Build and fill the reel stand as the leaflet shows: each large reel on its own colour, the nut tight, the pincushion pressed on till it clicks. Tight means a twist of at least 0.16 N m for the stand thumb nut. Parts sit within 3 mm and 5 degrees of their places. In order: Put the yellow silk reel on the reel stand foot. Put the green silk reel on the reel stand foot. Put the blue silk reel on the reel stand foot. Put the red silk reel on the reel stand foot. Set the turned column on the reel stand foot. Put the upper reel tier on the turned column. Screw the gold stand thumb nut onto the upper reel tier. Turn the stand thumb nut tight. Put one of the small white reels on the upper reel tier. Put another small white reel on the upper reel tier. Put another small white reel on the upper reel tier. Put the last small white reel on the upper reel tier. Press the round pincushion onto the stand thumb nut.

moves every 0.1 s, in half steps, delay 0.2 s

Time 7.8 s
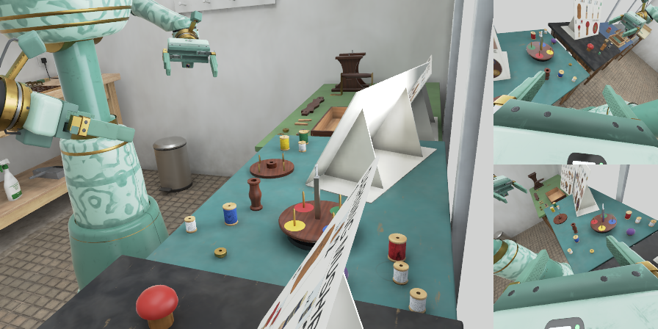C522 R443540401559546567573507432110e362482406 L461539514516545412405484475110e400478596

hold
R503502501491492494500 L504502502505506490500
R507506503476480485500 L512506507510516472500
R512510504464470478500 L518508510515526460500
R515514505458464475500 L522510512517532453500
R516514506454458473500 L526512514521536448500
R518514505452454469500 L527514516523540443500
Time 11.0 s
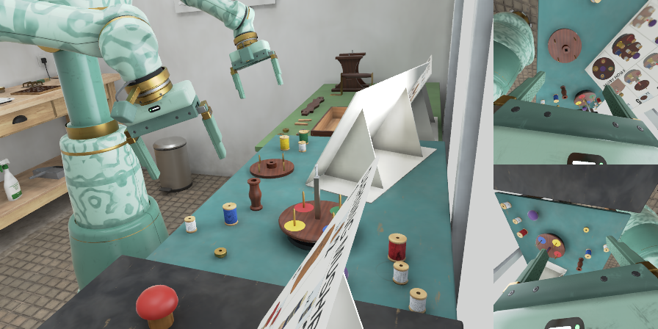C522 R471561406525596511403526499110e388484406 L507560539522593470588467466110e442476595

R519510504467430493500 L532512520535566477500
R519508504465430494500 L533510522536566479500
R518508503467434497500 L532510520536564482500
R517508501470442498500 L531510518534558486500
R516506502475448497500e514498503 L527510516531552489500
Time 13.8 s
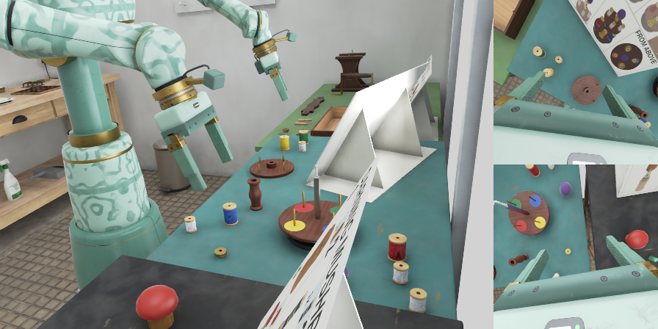C522 R480566407532594489469500405110e396488400 L523566549534594498495500400110e457478592

Re492526488 Le503520515
Re494528487 Le503520515
Re494530487 Le503522515
Re494530487 Le503524515
Re497532488 Le503524515
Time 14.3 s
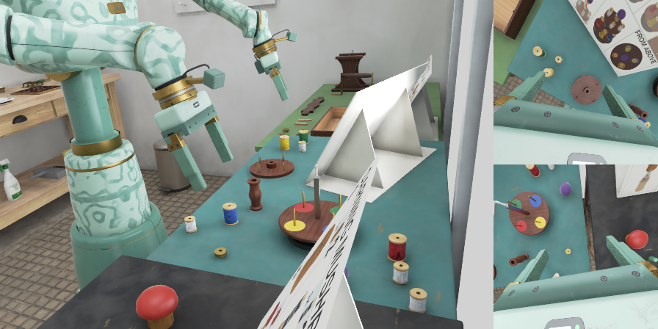C522 R480566407532594489469500405110e394495397 L523566549534594498495500400110e458484596

Re497532488 Le505524516
Re497532488 Le505524516
R502498499e500532488 Le504524514
Re500532488 Le506524513
Re500532488 Le506524513
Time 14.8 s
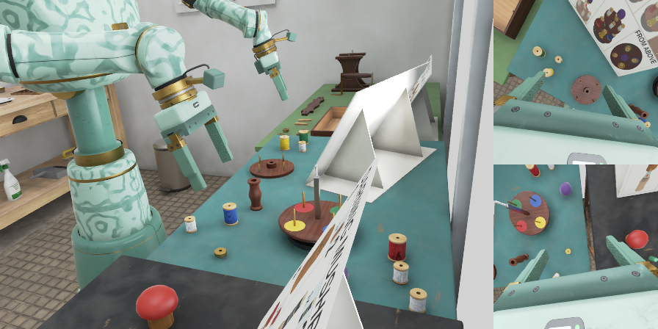C522 R480566407532594489469500405110e393503394 L523566549534594498495500400110e459490601

Re500532488 Le506524513
Re502532489 Le508524512
Re502532489 Le506524510
Re502532489 Le506524510
Re505532490 Le506522510
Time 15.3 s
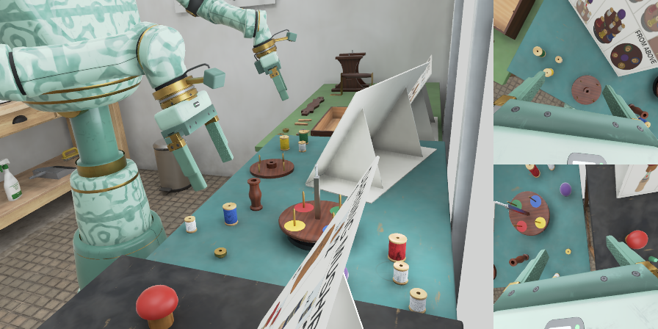C522 R480566407532594489469500405110e393512390 L523566549534594498495500400110e460496605

Re505532490 Le508524509
Re507532488 Le508524509
R500500500500500500500e507532488 Le508524509
Re508532490 Le508524509
Re510532489 L500500500e509524506
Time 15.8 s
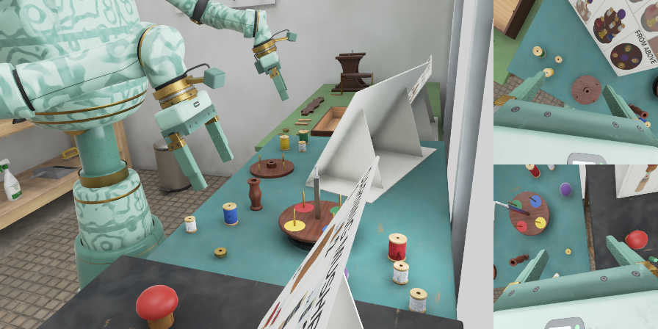C522 R480566407532594489469500405110e395521387 L523566549534594498495500400110e462503608

Re512530490 Le509524506
Re512530490 Le509524506
Re512530490 Le509522506
Re514528489 Le510522505
Re516526487 L500500500e510524505
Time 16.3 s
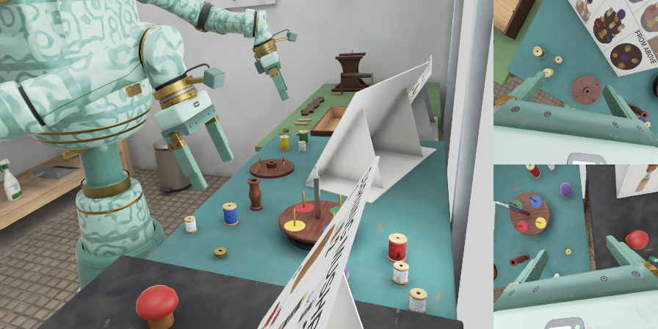C522 R480566407533594489469500405110e397530384 L523566549534594498495500400110e463509610

Re516526487 Le510524505
Re517526486 Le510522505
Re517524486 Le510524505
R498500501e519522485 Le509524503
Re519520485 Le511524502
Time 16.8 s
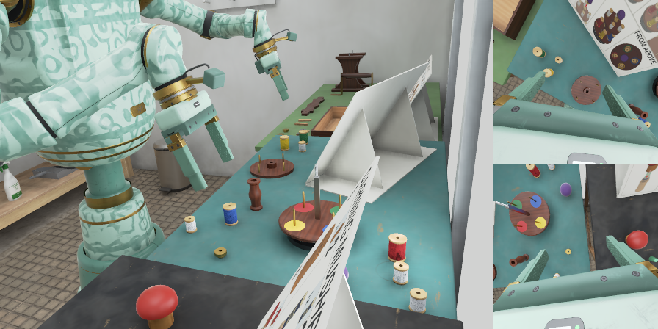C522 R480566407533594489469500405110e401537381 L523566549535594498495500400110e466515612

Re519518485 Le511522502
R500500500e518516484 Le511522502
Re520514483 L500500500e511522502
Re520514483 Le513522501
Re518510484 Le511520502
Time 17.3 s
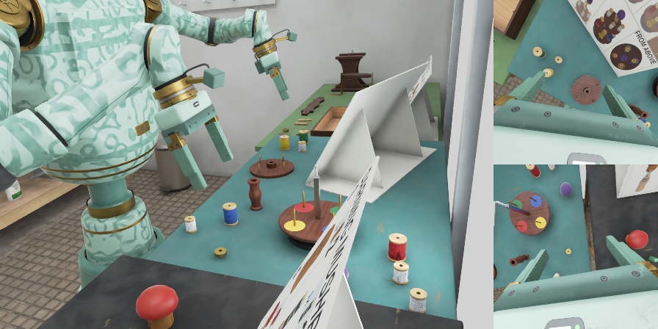C522 R480566407533594489469500405110e406542377 L523566549534594498495500400110e468521613

R500500500e515508486 Le510518501
Re513506487 Le509516499
Re511506488 Le509514499
Re511504491 Le507512500
R500502500e509504492 L500502500e507512500
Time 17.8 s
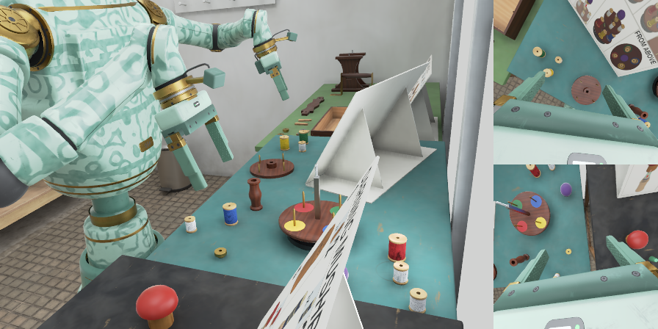C522 R480566407533594489469500405110e411545372 L523566549534594498495500400110e471526613

Re507504493 Le506510498
Re506504494 Le504510500
hold
Re504502495 Le504506500
hold
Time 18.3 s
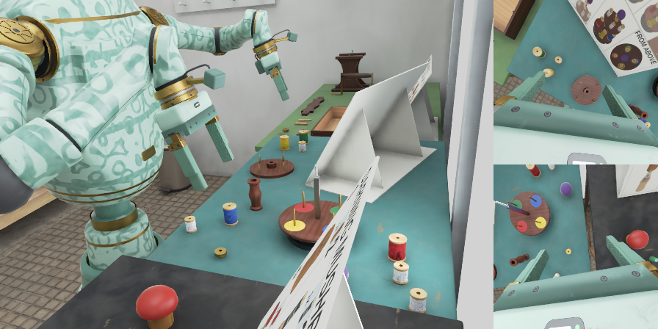C522 R480566407532594489469500405110e413546370 L523566549534594498495500400110e472529613

R500502500 L500502500
hold
hold
hold
hold
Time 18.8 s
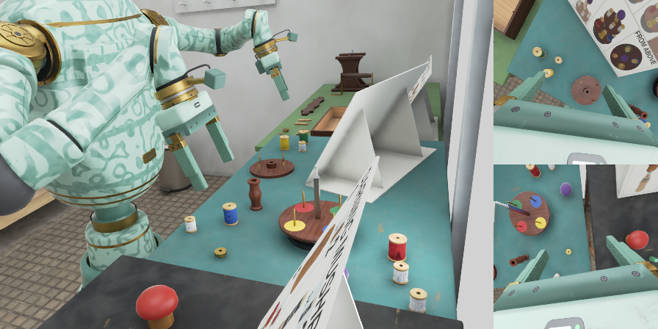C522 R480566407532594489469500405110e414546369 L523566549534594498495500400110e473530613

R488496489500506500500 L496516512500496500460
R474492474500512500500 L493534526500492500460
R461490458502516499500 L487552539502488499460
R453488449502520499500 L484566549502484499478
R450488444500522500500 L484574553502482499500
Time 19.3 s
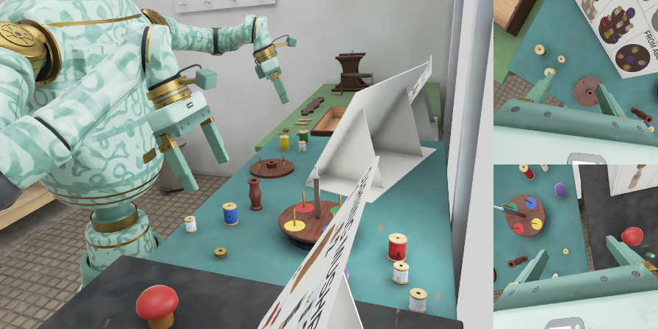C522 R478566404532594488465500406110e411544368 L523570551534594499498500400080e470529615

R451488446498522501500 L485576557501482497500
R461490458498518501500e450474485 L485574555499484498500
R472494471500512500500 L486572552500486500500
R486498485500506500500 L493560538502488499500
R496498493 L499546524502488499500
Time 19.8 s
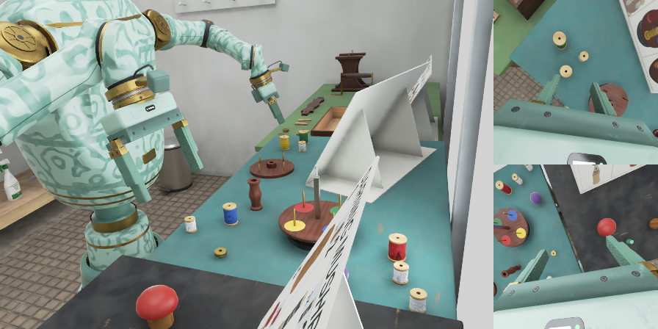C522 R465563390530594482447501415110e393536361 L518592567535594505514500401058e461522622

L501524509500492500500
L500508504
hold
hold
L506518498
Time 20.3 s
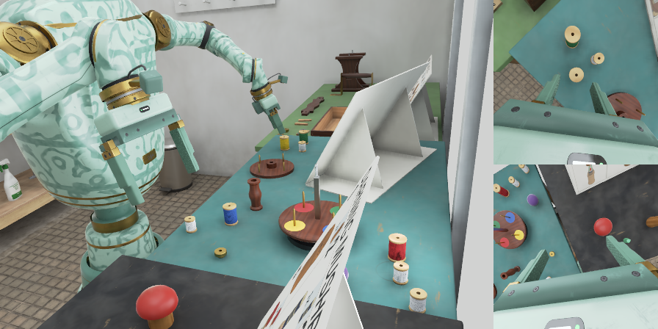C522 R464562389529594481445500416110e391534361 L518600572535593508521500402058e460523622

L512538500
L514544503
L514538503
L511534502
L511532502
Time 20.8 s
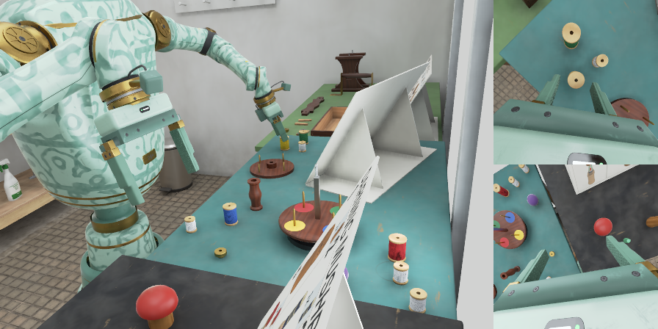C522 R464562389529594481445500416110e391534361 L521607572534594508521501402058e461529621

L506520501
hold
L500498500
L500498500
L500498500500500500470
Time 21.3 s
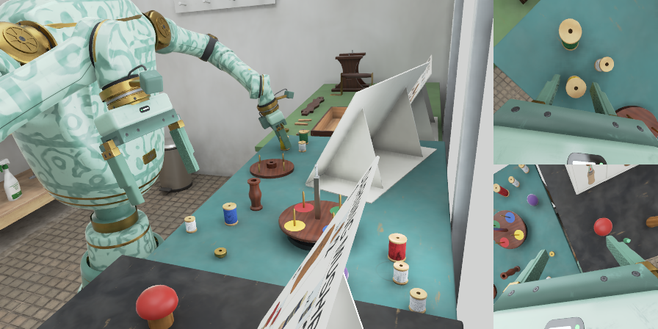C522 R464562389529594481445500416110e391534361 L523613572535593508521501402058e461534619

hold
L500500500
L500500500
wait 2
L500474500499502498500
L500450496499504498500
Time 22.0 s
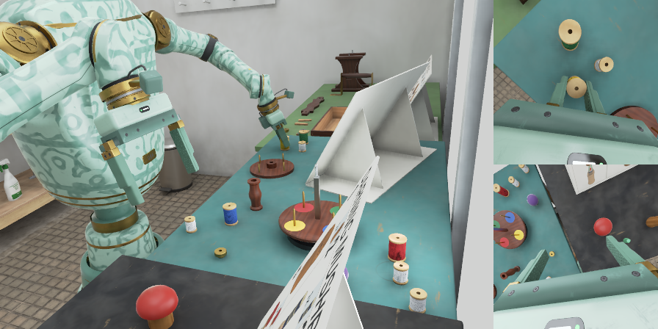C522 R464562389529594481445500416110e391534361 L523613572535593508521501402031e462534619

L498442468500514500500
L498446437501524502500
L497460414501522502500
L497474402500518500500
L497480395500518500500
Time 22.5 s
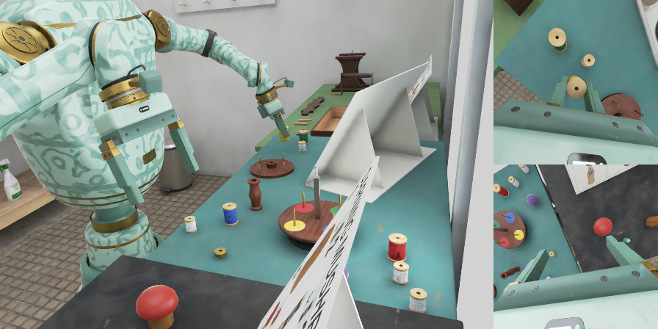C522 R464562389529594481445500416110e391534361 L523602565536593505511501401031e463531620

L497482395500520500500
L497484395500520500500
L495484396497520499500
L495484396497520499500
L495482396500520500500
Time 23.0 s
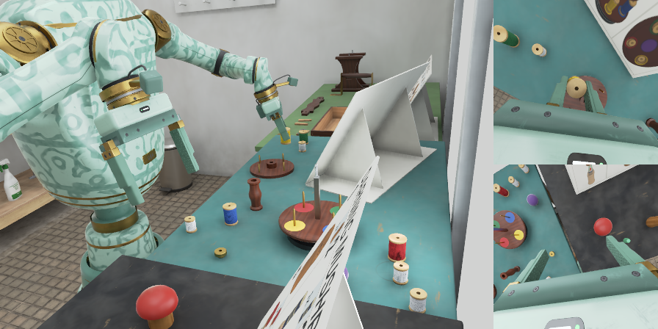C522 R464562389529594481445500416110e391534361 L521596538536593499493501400031e474548605

L495482396500520500500
L494482394499520498500
L495482396497520499500
L495482396498520501500
L494482399500520500500
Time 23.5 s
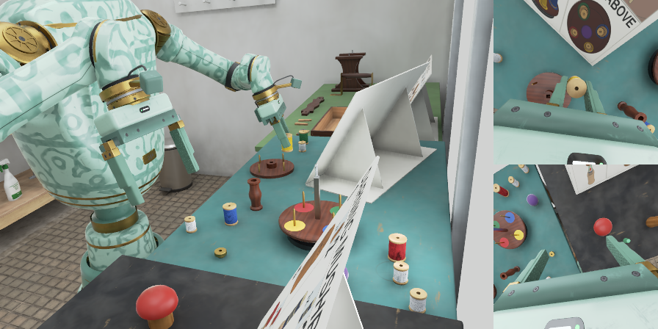C522 R464562389529594481445500416110e391534361 L520592509535593492475501403031e486556583

L495482396499520498500e521506408
L494482394497522499500e516504406
L493484397498520501500e511496410
L494482399499520498500e506490410
L493480397499520498500e501488409
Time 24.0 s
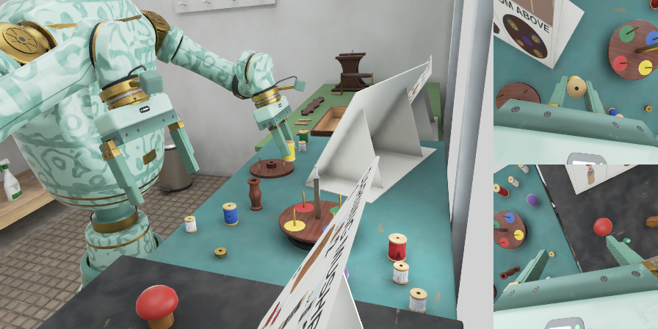C522 R464562389529594481445500416110e391535361 L519588483532594486459500409031e493558557

L493482397497520499500
L495482396497520499500
L496482398497520499500
L494486399497520499500
L495502403497522499500
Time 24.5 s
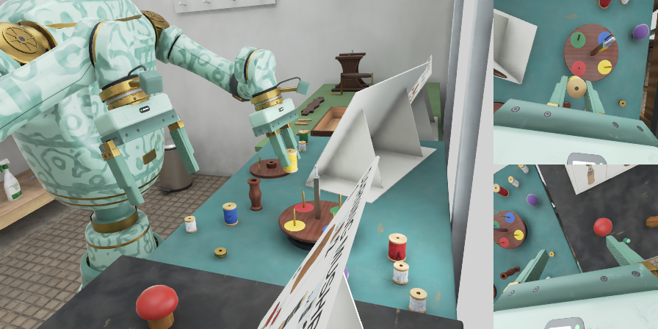C522 R464562389529594481445500416110e391534361 L517583452529594480440501420031e493553532

L495520418497522499500
L497536452497518499500
L499544484497514499500
L501532502
hold
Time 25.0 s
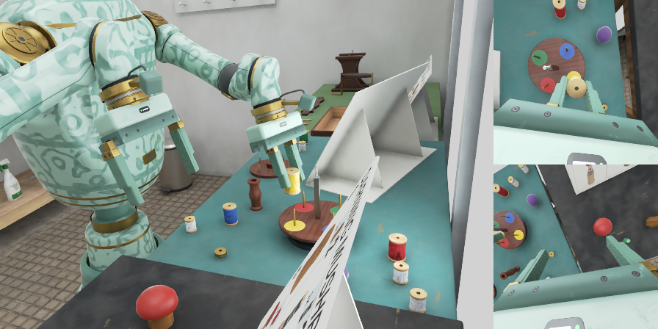C522 R464562389529594481445500416110e391534361 L515584430524594475427500432031e488547513

hold
hold
L500508500
L500516500
L497518499
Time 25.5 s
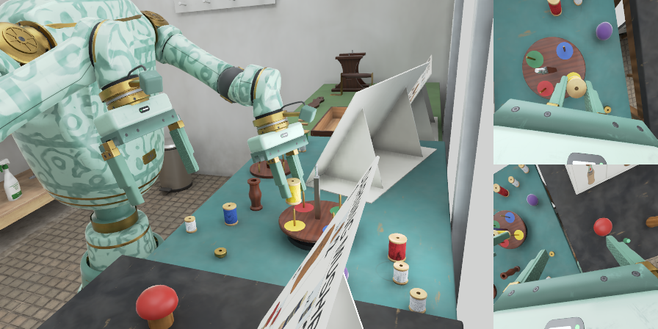C522 R464562389529594481445500416110e391534361 L515590429523593473424500435031e487549514

L497520499
L498532501
L501544502
L500544500
L498534501
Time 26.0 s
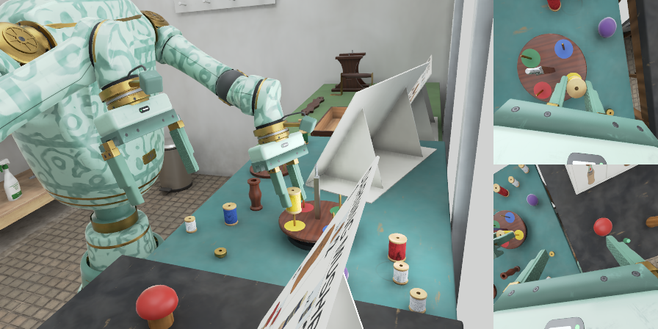C522 R464562389529594481445500416110e391534361 L515596429523594473424500435031e486552514

L498518501
hold
hold
L498500501
L498500501500500500513
hold
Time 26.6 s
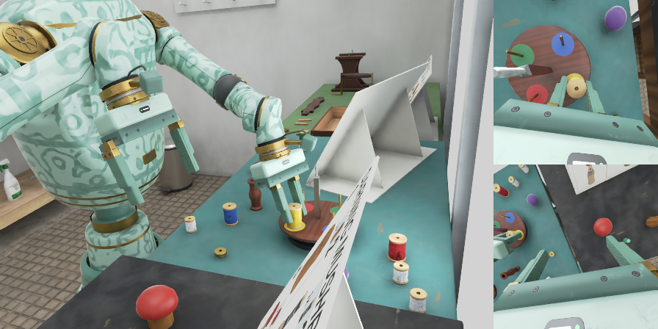C522 R464562389529594481445500416110e391534361 L515603429523593473424500435031e484554514

hold
hold
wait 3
L500474500500500500514
L500448500
L501426502500496500500
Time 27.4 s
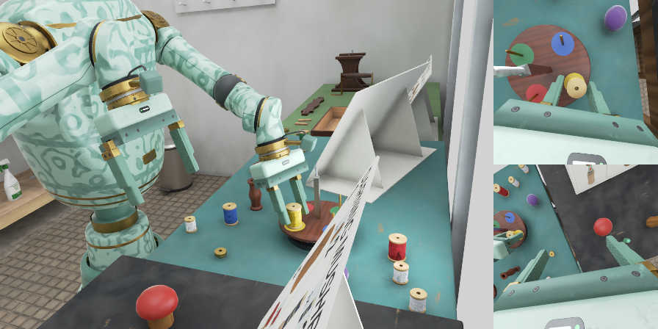C522 R464562389529594481445500416110e391534361 L515604429523593473424500435044e484554514

L501414502499492498500
L503406505501486497500
L503406515501480497500
L506426546501476497500
L510456579501474497500
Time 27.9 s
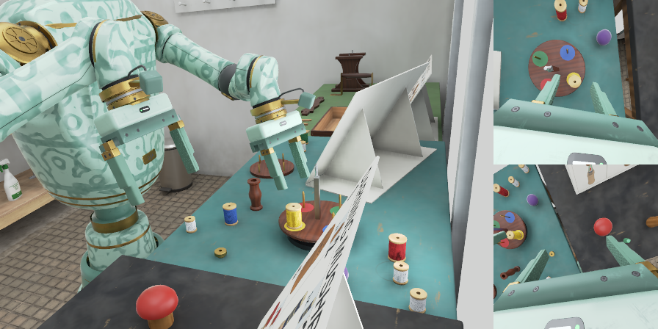C522 R464562389529594481445500416110e391534361 L516584430526593474428500431058e488548514

L513486598501476497500
L512508604501480497500e518532584
L511518605501482497500e511534588
L511520605501480497500e508526590
L511520605502480499500e502518589
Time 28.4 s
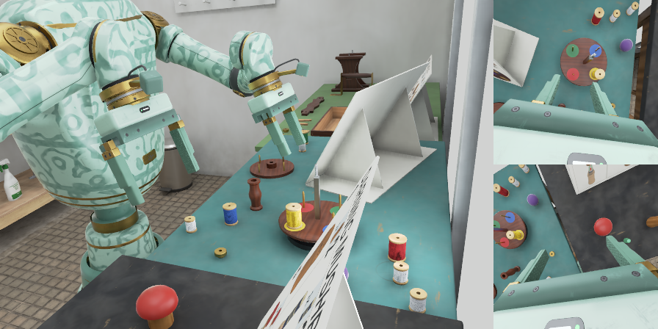C522 R464562389529594482445500416110e391535361 L519574453534592479446502416058e494549529

L509522606502480499500e498516589
L509522603502480499500e495514591
L511522605501480497500e489512593
L511520605501480497500e483508592
L509522606502480499500e477504593
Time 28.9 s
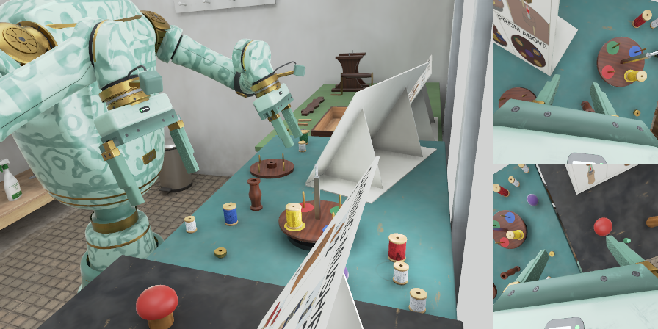C522 R464562389529594482445500416110e391535361 L522580481540591486462502408058e495555554

L509522603500480500500e472500589
L511520605499480498500e468498590
L509520606501480497500e463494590
L509520603501480497500e460486585
L509520603501480497500e456478583
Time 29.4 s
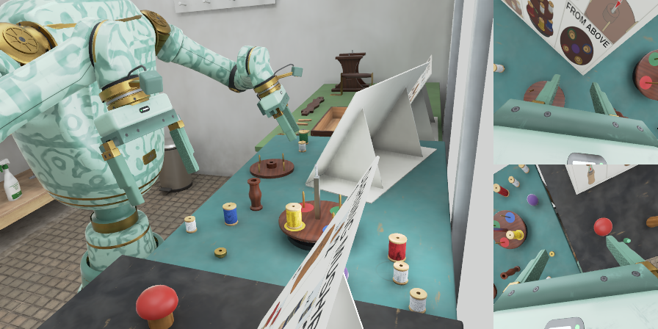C522 R464562389529594482445500416110e391535361 L525585509544590493480502402058e488556579

L509520603501482497500e454472580
L509518603501482497500e452466576
L509518606501480497500
L508518604499480498500
L509518603499480498500
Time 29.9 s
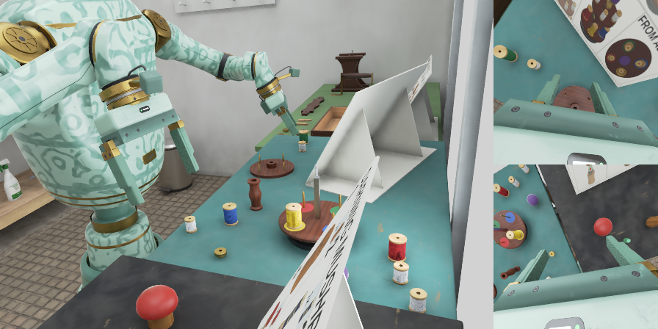C522 R464562389529594481445500416110e391534361 L528590535547588500496502400058e476550602

L509520603501480497500
L508520602501482497500
L509518603501482497500
L509518599501484497500
L510522579499484498500
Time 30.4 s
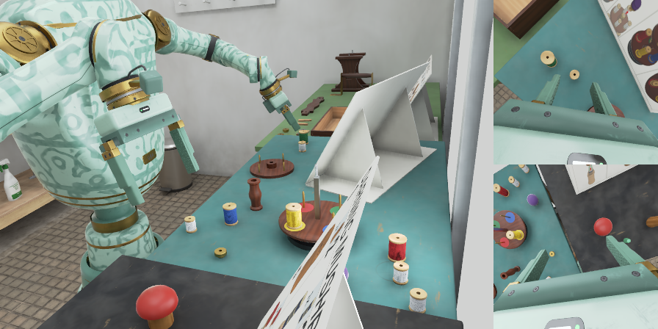C522 R464562389529594481445500416110e391534361 L530596563548587508514501401058e464534618

L512524552499486498500
L509516525501490497500
hold
L497500499500500500500
hold
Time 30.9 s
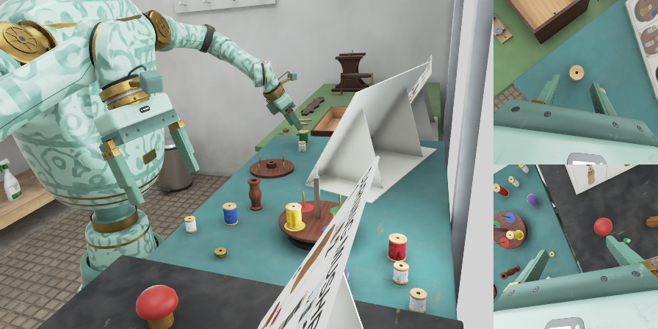C522 R464562389529594481445500416110e391534361 L534601581548586514527500404058e461526622

hold
L511518502
L523536506
L526540507
L520534506
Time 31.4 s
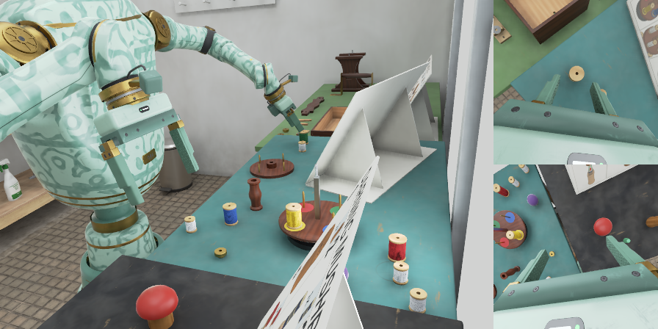C522 R463562389529594481445500416110e391534361 L535604581548586514527500404058e461528621

L518532505
L517530504
L511518502
hold
hold
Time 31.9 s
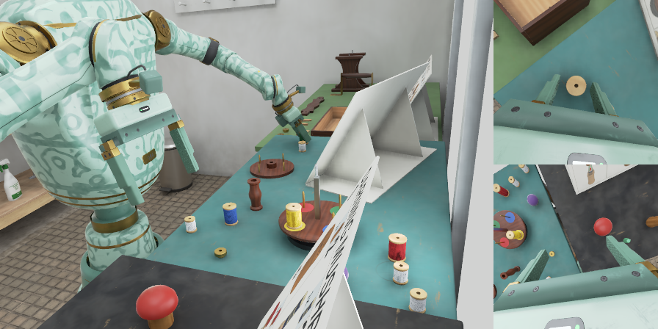C522 R464562389529594481445500416110e391534361 L541613583548587514527500404058e463537618

hold
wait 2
L498498501500500500470
hold
hold
L500500500
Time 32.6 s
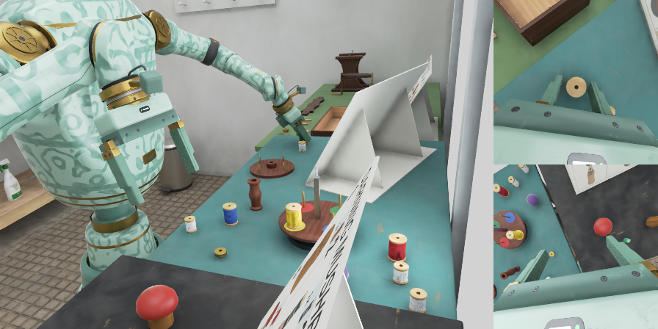C522 R464562389529594481445500416110e391534361 L541613583548586514527500404050e463537618

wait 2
L500474500500502500500
L501448497500506500500
L496428483500518500500
L492420465500528500500
L487428439498530501500
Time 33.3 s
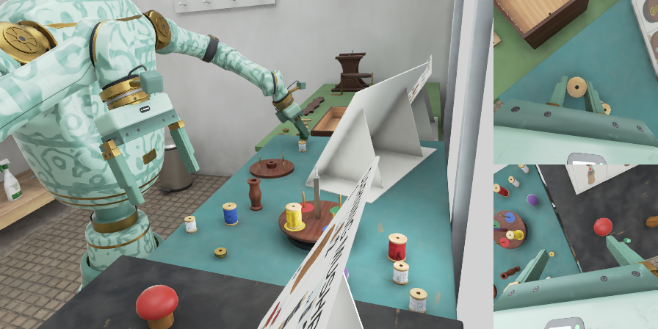C522 R464562389529594481445500416110e391534361 L541608582549586513525500403031e463534619

L484446415498528501500
L480460403500524500500
L478468400500524500500
L477468398498526501500
L477470398498526501500
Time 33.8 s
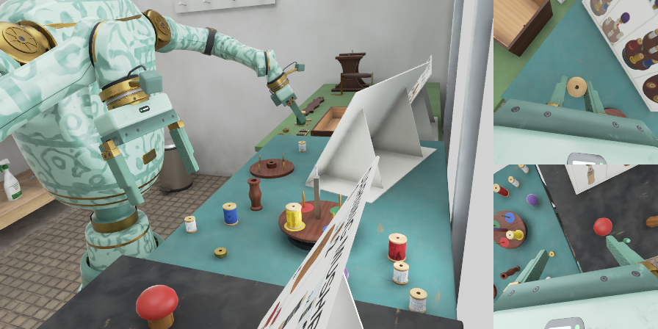C522 R464562389529594481445500416110e391534361 L537592567550586501502500400031e464530619

L478470400500526500500
L478470400500526500500
L479470397500528500500
L481474396500530500500
L487480394498532501500
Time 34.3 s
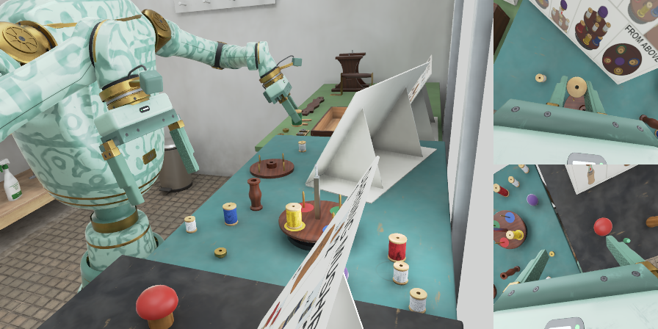C522 R464562389529594481445500416110e391534361 L531583540549586489478501402031e473542609

L493486393498532501500
L500492393500528500500
L504498392499528498500
L510504394497526499500e530528414
L514506396497524499500e525526413
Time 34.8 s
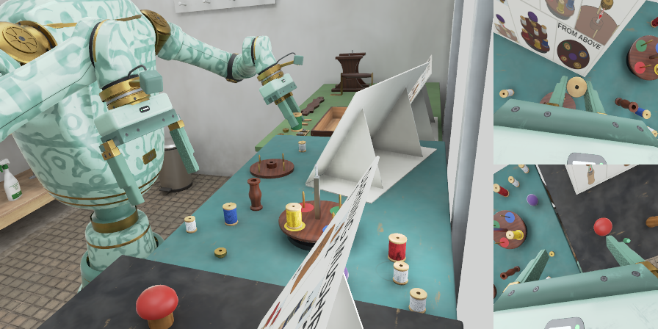C522 R464562389529594481445500416110e391534361 L528578511544587476452500413031e486551589

L517510397497524499500e520518413
L520514399499524498500e516512414
L523516399499524498500
L524518401497524499500
L524520401497524499500
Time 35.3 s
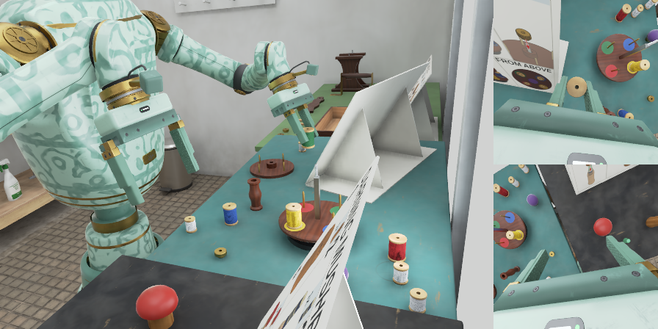C522 R464562389529594481445500416110e391534361 L532581479536587466430500428031e493556564

L525518403497524499500
L525518403499522498500
L523518407499520498500
L519518426496520498500
L515518453496518498500
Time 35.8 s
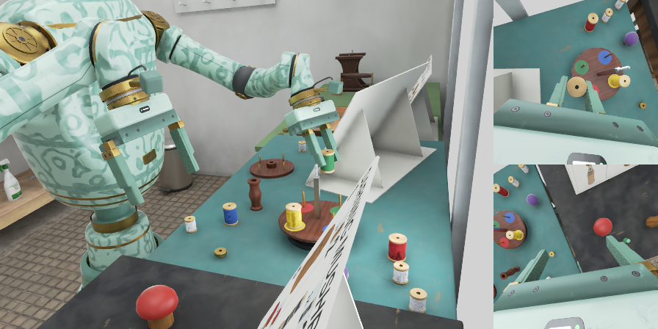C522 R464562389529594481445500416110e391534361 L538586452526587459416500446031e495553539

L509512480
hold
hold
hold
hold
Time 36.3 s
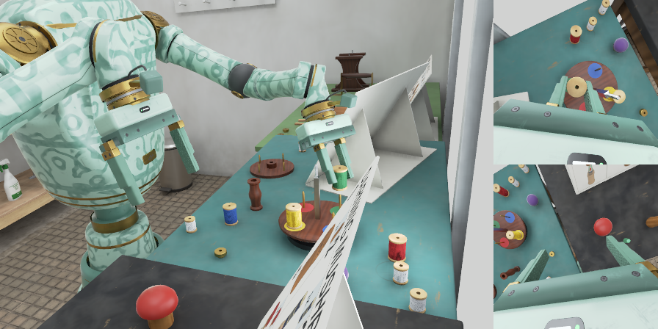C522 R464562389529594481445500416110e391534361 L541589440522587455410500457031e493550527

hold
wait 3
L501506502
L501514502
L498518501
L498522501
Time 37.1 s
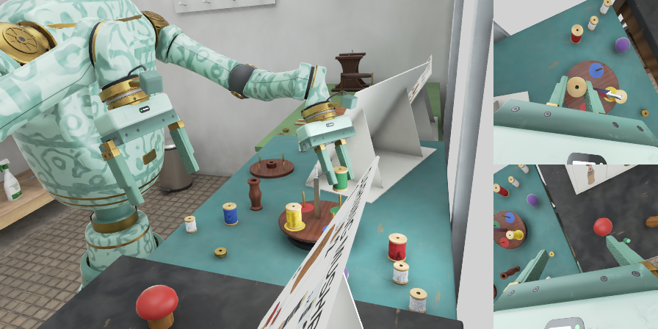C522 R464562389529594481445500416110e391534361 L541591440522586455410500457031e493550528

L500534500
L498544501
L498542501
L500532500
L498518501
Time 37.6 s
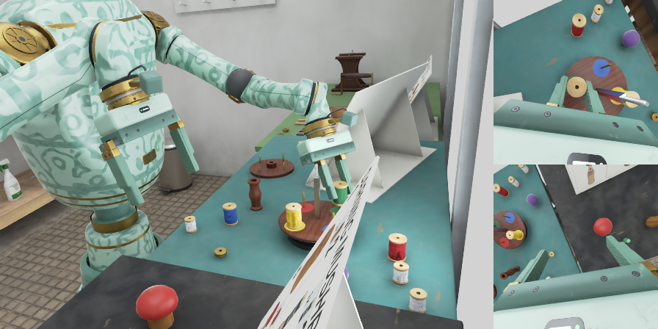C522 R464562389529594481445500416110e391534361 L541599440522587455410500457031e492553527

hold
hold
hold
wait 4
L500498500500500500513
hold
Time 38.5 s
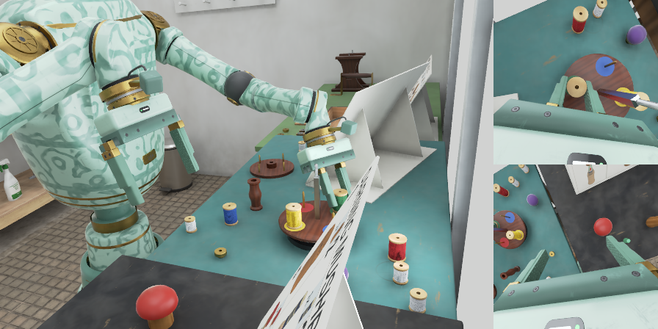C522 R464562389529594481445500416110e391534361 L541603440522586455410500457031e491554527

hold
L498498501
hold
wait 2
Re497478495
Re492460491
